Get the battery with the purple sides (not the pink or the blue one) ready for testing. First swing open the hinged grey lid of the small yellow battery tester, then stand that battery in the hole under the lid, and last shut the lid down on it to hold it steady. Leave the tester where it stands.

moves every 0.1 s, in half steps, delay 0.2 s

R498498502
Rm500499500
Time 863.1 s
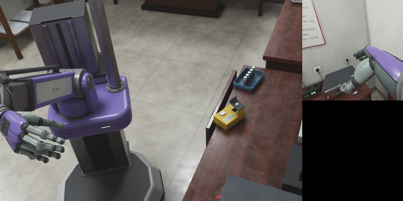C541 R433633384586550509530464412093t515490622i521603619m504605623r487605619l472601598e383635423

Ri498500500m500485501r500493502l500498501
Ri496500500m500461494r500464501l501481507
R500500500i495500500m501443477r501442485l504457503
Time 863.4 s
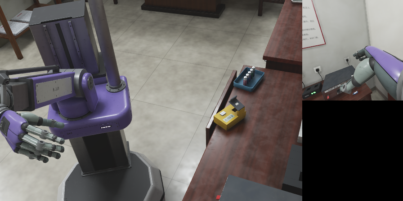C541 R433633384586550509530464412093t515490622i521603619m504604623r487605620l472601598e383635423

Rm502449466r503439464l509440482
Rm502471471r504462462l509452467
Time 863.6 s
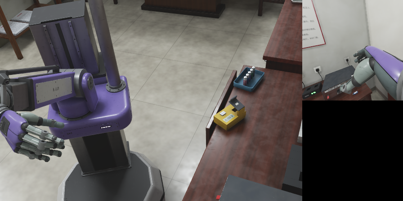C541 R433633384586550509530464412080t515490622i518603619m504566617r487570620l473581605e383635423

Rm501489484r503484472
R498498502m501497493r501497490l502495487
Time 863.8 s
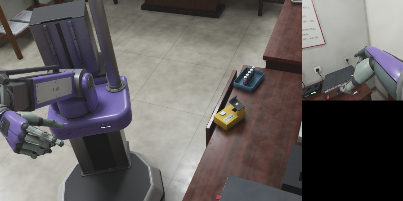C541 R434633384586550509530464412066t515490622i516603619m506539593r490535592l479540588e383635423

Rr500499494l502498494
R510502501t500504500i499497501
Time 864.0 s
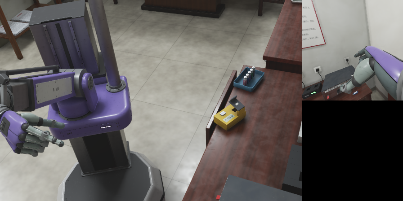C541 R433633384586550509530464412065t515490622i516603619m506537588r491532581l481534574e383635423

R526508499498500502500t500505500i499496501
R553518499495498505500t500505500i500496501
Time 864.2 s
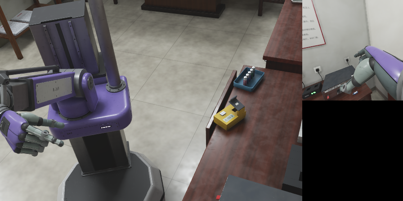C541 R434633384586550509530464412064t515491622i516603619m506536587r491532579l481533572e384635423

R577528496493498509500t500505500i500497501r500500499
R595534497491498509500t500505500i500499500
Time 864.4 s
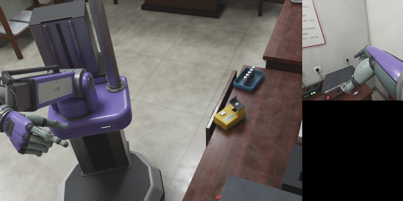C541 R439635384585552509531463413058t515495622i515599620m507536587r491532579l482532571e388636423

R603538498490498511500
R607540500490498511500i500499501
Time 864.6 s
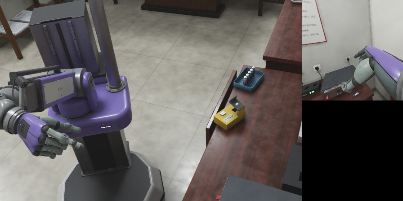C541 R445637384584554508533462414055t515497622i515598620m507536587r491532579l482532571e391637423

R607540502490498511500i500501500
R608540508490498511500
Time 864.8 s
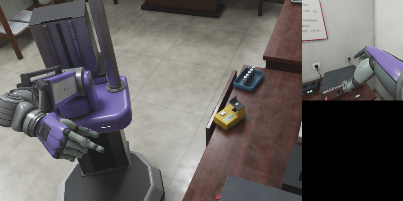C541 R459643383581558507536460416053t515499622i515598620m507536587r491532578l482532571e404640423

R607540514490500511500i500498501
R608540521490500511500t500501500i500499500
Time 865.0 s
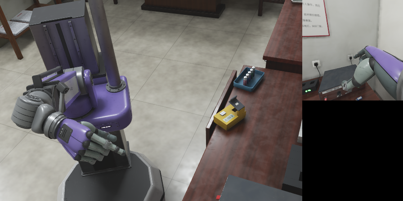C541 R469647384579561506538459417053t515499622i515599620m507536587r491532578l482532571e413643423

R605540526490498511500t500510501i500492502m500499499r500499498l501500499
R605540532490498511500t500501500i500499500m499500500r500500499l501500500
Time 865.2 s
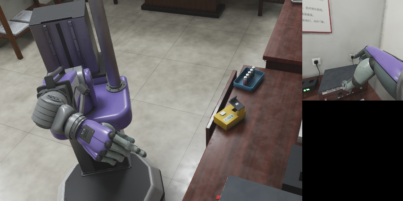C541 R478650385577564504539458418052t515500622i515598620m507536587r491532578l482532571e418644424

R602538538490498511500t500503500i500496501
R599538544490498511500t500495500i500501500m500500501
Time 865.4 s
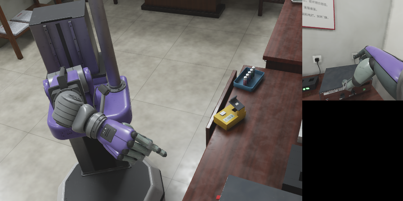C541 R488654387574567503542457420046t515504623i515594621m506536586r491531578l482532570e427646426

R596538549490498511500t500497500
R596538555489498509500
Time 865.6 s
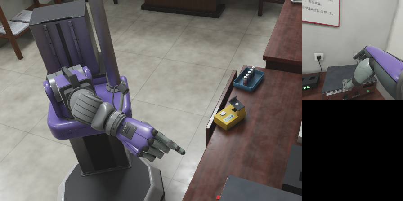C541 R501660392571570501545456422047t515503622i515594621m506536587r491532578l482532570e440649431

R591538559489498509500
R586538564490498511500
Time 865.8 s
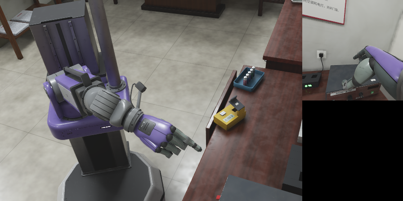C541 R508663396569572500546455423049t515501623i515594621m506536587r491532578l482532570e444651433

R584536570490498511500
R579536573490498511500
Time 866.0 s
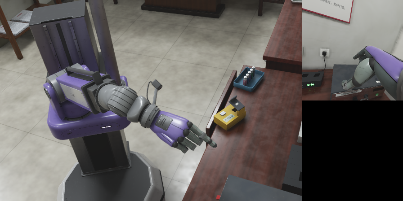C541 R520668403566575497549454426050t515501622i515594621m506536587r491532578l482532570e456655441

R576536579490496511500
R572536582492496511500
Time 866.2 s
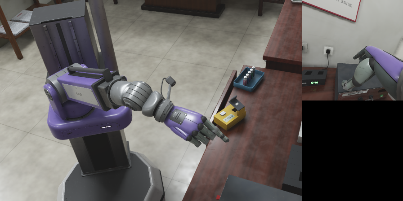C541 R528672411563578494551453428050t515501622i515594621m506536587r491532578l482532570e464657447

R569538588490498511500
R563536589491498509500
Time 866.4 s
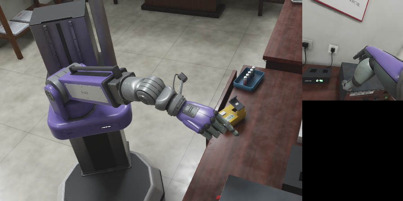C541 R536676419560580493554453430050t515501622i515594621m506536587r491532578l482532570e470659454

R556536594491496509500
R552536596492496511500
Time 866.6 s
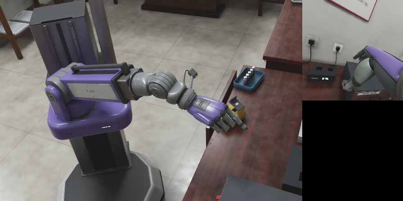C541 R542680427557582490556453432050t515501622i515594621m506536587r491532578l482532570e476661462

R545536599492498511500
R541536602490498511500
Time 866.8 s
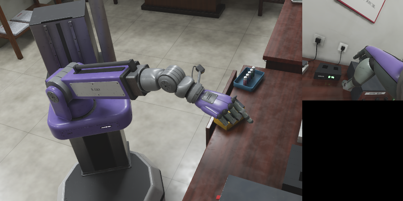C541 R548684437554583488558453434050t515501622i515594621m506536587r491532578l482532570e481664470

R534536605490496511500
R528534607490496511500
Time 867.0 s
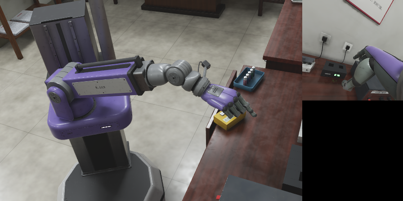C541 R552688447551585486560453435050t515501622i515594621m506536587r491532578l482532570e485666478

R524534608492498511500
R518534609492498511500
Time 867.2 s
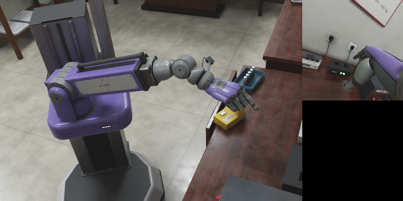C541 R555691458548586483563453438050t515501622i515594621m506536587r491532578l482532570e488668487

R511534610492496511500
R506534610492496511500
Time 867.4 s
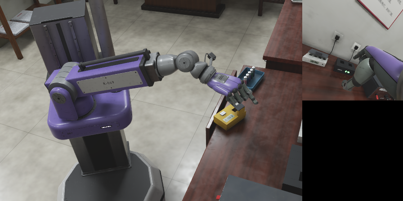C541 R557695469545587481565454439050t515501622i515594621m506536587r491532578l482532570e490671497

R501534611492496511500
R500538609492498511500
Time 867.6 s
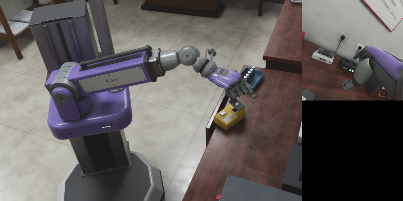C541 R558698477542588479567454441050t515501622i515594621m506536587r491532578l482532570e491672501

R499544601493498509500
R497554580493498507500
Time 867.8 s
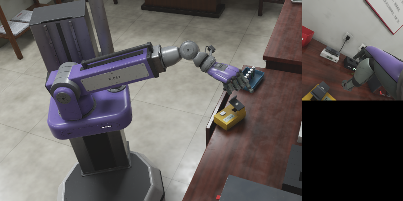C541 R558701488539589477569455443050t515501622i515594621m506536587r491532578l482532570e492674510

R497566552497498506500
R499564526499498504500
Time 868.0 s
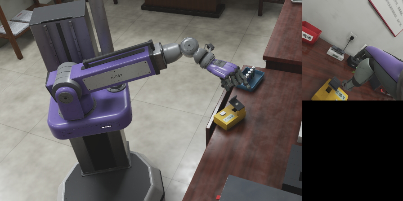C541 R558708500536589474570455445050t515501622i515594621m506536587r491532578l482532570e493679523

R501554508
R500532500
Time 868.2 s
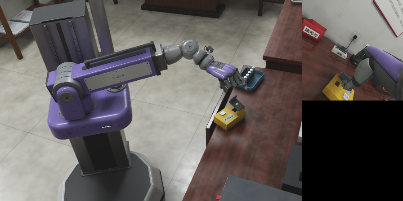C541 R558713502535590473571456445050t515501622i515594621m506536587r491532578l482532570e493682524

R498514498
hold
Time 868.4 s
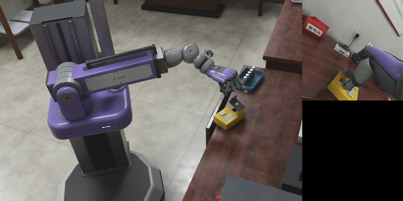C541 R558719503535590473572456446050t515501622i515594621m506536587r491532578l482532570e493688525

hold
hold
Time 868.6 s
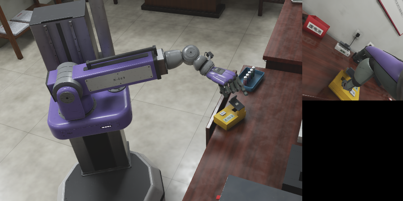C541 R558719503535590474572456446050t515501622i515594621m506536587r491532578l482532570e493688525

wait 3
R496496497
hold
R498498498
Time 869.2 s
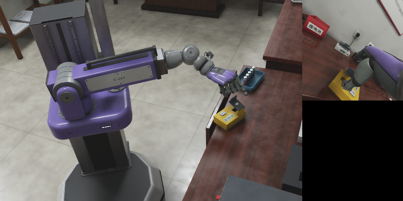C541 R558719503535590474572456446050t515501622i515594621m506536587r491532578l482532570e493688525

hold
hold
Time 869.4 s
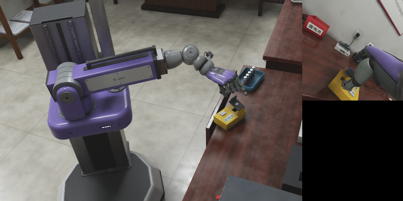C541 R558719503535590474572456446050t515501622i515594621m506536587r491532578l482532570e493688525

R503504492
R508512483
R513518476500502500500
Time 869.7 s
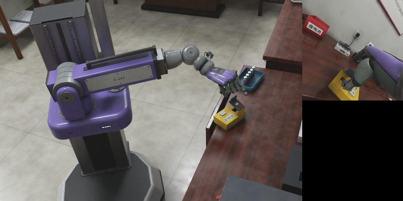C541 R558719502535590474572456446050t515501622i515594621m506536587r491532578l482532570e493688525

R516516472
R517508476
